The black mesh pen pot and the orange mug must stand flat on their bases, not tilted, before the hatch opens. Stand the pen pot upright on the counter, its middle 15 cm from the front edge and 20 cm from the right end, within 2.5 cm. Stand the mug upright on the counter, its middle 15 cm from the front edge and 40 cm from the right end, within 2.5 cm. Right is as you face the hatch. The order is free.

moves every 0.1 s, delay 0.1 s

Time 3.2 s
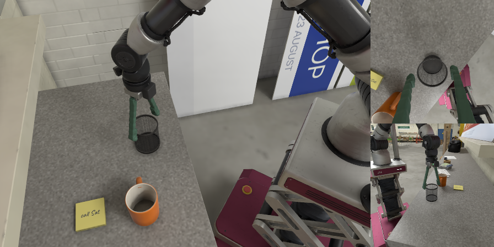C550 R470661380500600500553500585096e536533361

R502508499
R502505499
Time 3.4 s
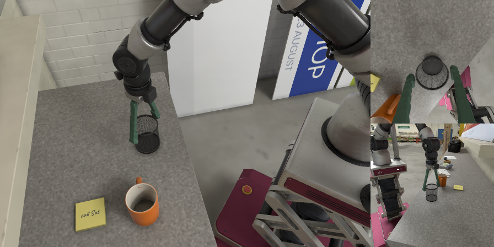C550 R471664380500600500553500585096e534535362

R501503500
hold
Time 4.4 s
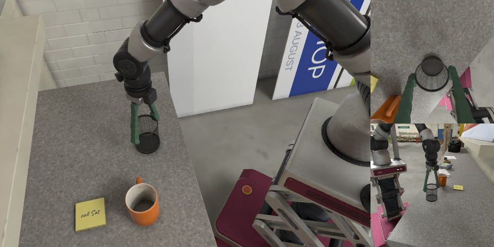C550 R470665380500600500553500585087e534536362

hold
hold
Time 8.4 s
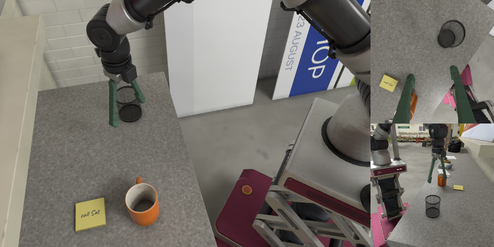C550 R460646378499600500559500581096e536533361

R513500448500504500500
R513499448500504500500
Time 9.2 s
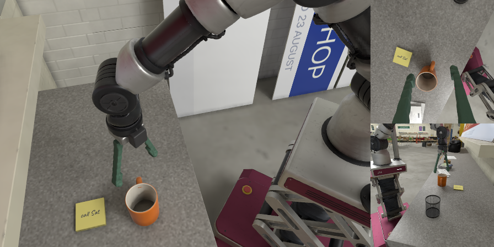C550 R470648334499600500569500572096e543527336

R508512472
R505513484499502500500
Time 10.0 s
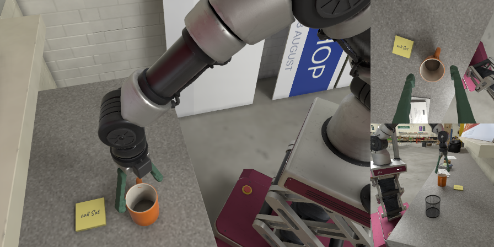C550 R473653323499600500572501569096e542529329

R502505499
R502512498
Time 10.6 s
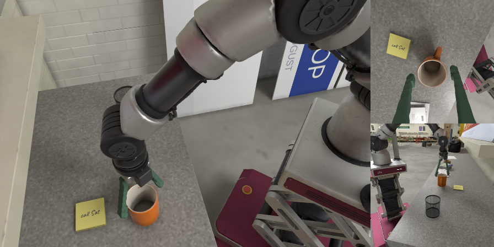C550 R473662323501600501572499569096e539533327

R501509499
R501506499
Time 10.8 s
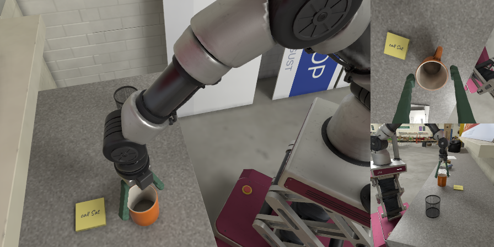C550 R473664323500600500572499569096e538535327

R501502500
hold
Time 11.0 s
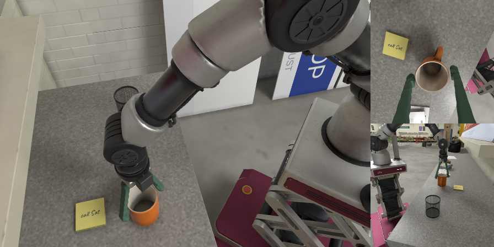C550 R473666323500600500572499569096e537536327

R501499499
R501499499500500500485
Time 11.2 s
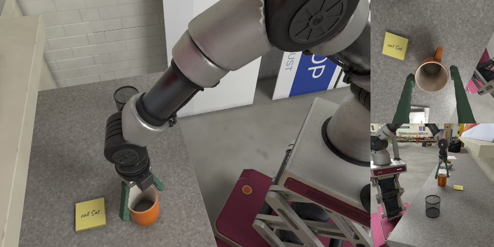C550 R473666323500600500572500569096e537536327

hold
hold
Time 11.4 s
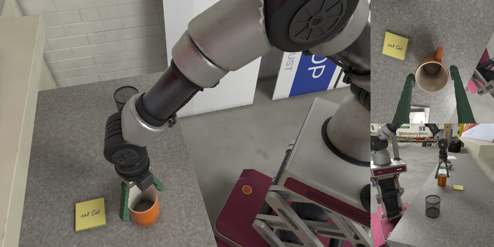C550 R473666323500600500572500569090e537536327

hold
hold
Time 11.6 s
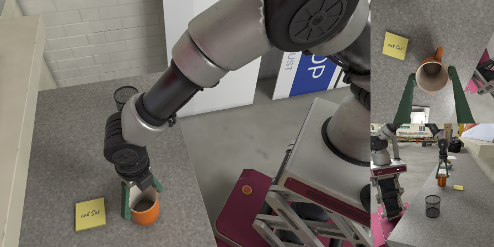C550 R473665323500600500572500569086e537536327

R501499499500500500493
R501499499500500500504
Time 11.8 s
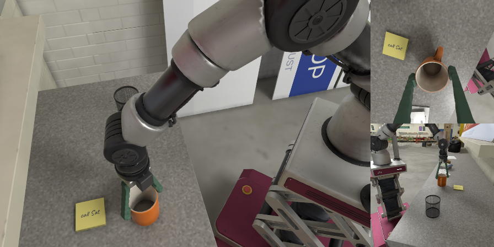C550 R473665323500600500572500569086e537536327

hold
hold
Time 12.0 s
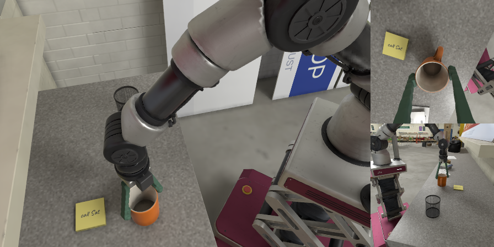C550 R473665323500600500572500569086e537536327

hold
hold
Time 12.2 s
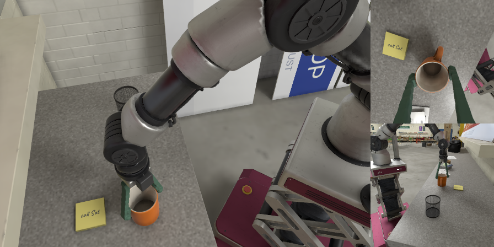C550 R473665323500600500572500569086e537536327

R501491500500500500490
R501482502
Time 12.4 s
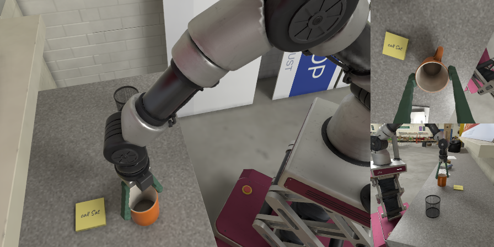C550 R473665323501600500572499569086e537536327

R499475513
R496473526
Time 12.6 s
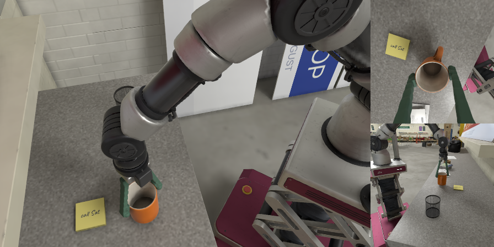C550 R473661324500600500572500569086e538534328

R492481539
R490492548
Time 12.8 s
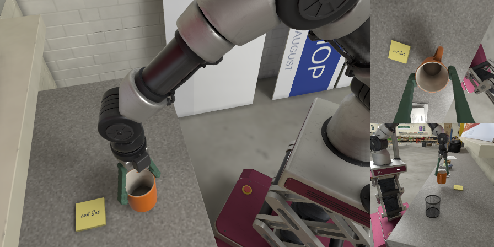C550 R471655334500600500572500569086e539530334

R490499551
R491500551e481517529
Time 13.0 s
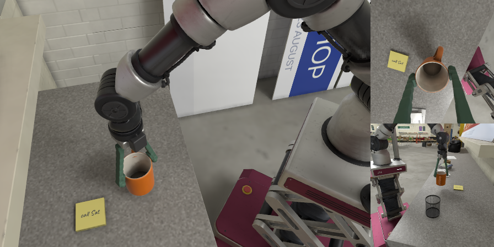C550 R469655342501600500572500569086e539531337

R492506545501500501500
R493513537
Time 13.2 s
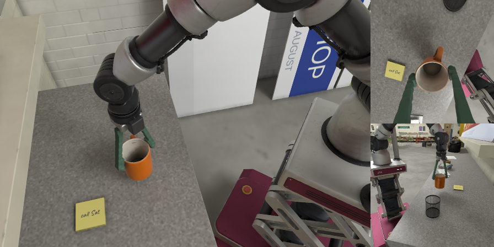C550 R467655353501600500572500569086e537532343

R496518522
R499516508
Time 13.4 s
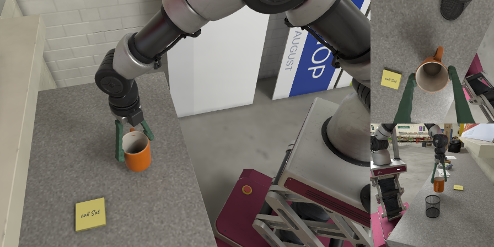C550 R465660361500600500572500569086e534534347

R501509501
hold
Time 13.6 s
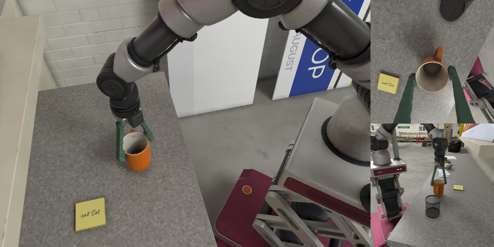C550 R465663361500600500572500569086e532537348

hold
R502498499
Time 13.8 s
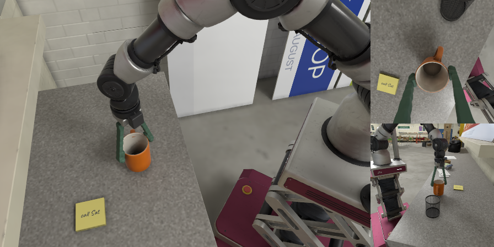C550 R465663362500600500572500569086e532537348

hold
hold
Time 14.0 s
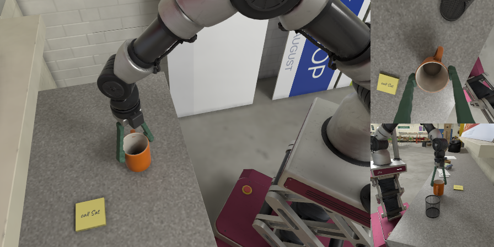C550 R465663361500600500572500569086e532537348

R501502500
R501505500
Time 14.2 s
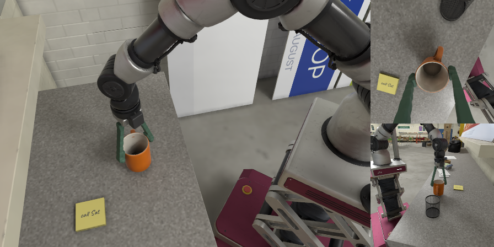C550 R465663362500600500572500569086e532537348

R502504499
R502502499500500500510
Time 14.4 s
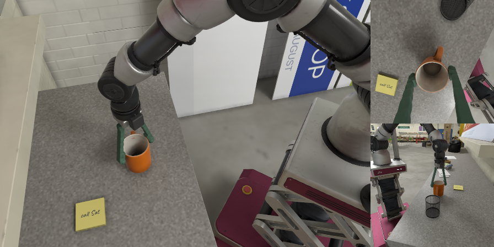C550 R465665362500600500572500569086e531538349

hold
hold
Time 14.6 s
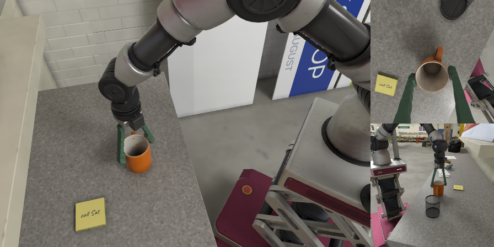C550 R465666362500600500572500569093e531538349

hold
hold
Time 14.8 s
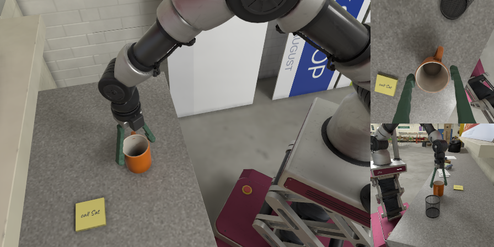C550 R465666362500600500572500569096e531538349

hold
R501490499
R501479499
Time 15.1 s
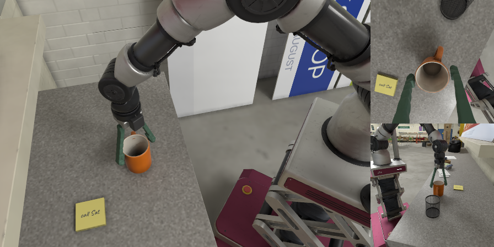C550 R465665362500600500572499569096e531538349

R502465499
R501455499
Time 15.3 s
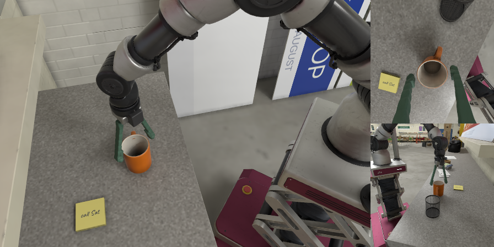C550 R465660362500600500572500569096e533536348

R501450499
R502452499
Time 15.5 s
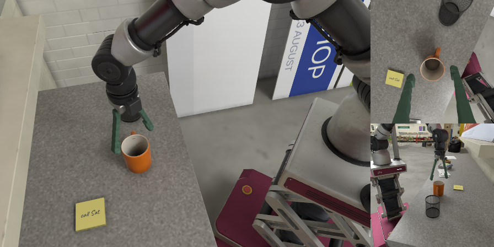C550 R465649362500600500572500569096e537531348

R502463499
R501474499
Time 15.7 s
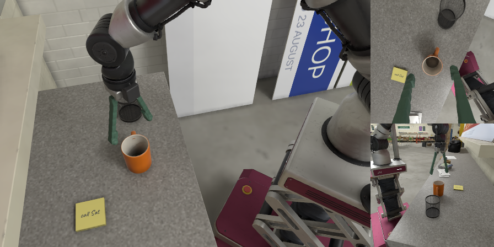C550 R465639362500600500572500569096e541526348

R501487499
hold
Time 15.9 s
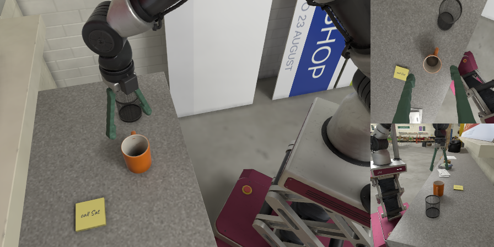C550 R465635362500600500572500569096e543524348

hold
hold
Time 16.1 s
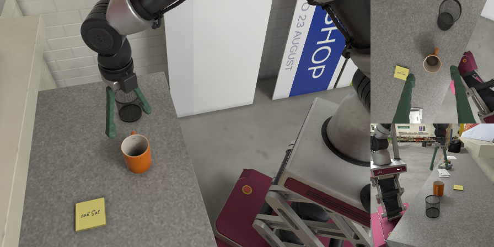C550 R465634362500600500572499569096e544524348

hold
hold
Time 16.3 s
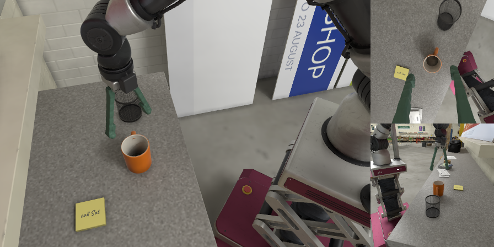C550 R465634362500600500572499569096e543524348

hold
hold
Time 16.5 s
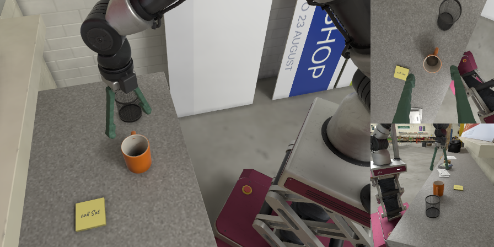C550 R465634362500600500572499569096e543524348

hold
hold
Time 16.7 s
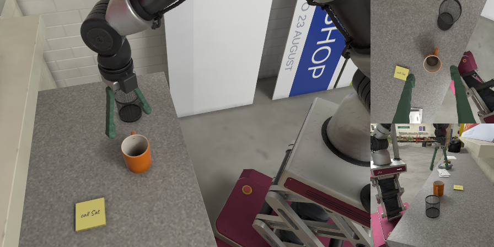C550 R465634362500600500572499569096e543524348

done
